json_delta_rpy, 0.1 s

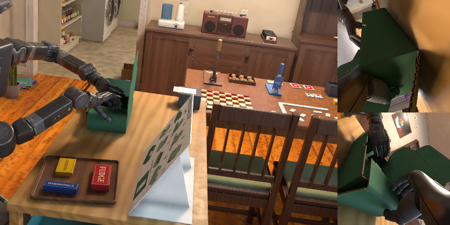R 572 126 86, 47 42 -78, -3 89 46, 45, tips 15 17 125, 21 77 126, 4 77 125, -12 78 122, -27 80 110. L 529 359 56, 90 23 -37, -26 97 -4, 0, tips 13 -38 124, 21 -51 125, 3 -51 124, -13 -48 122, -28 -50 110. Base. Camera 1125 -1404 779, -19 91 -38, 96 25 12

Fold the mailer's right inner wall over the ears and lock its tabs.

{"right": {"position": {"x": -1.8, "y": 4.2, "z": -2.3}, "rotation": {"roll": 0.0, "pitch": 0.1, "yaw": -0.5}}}
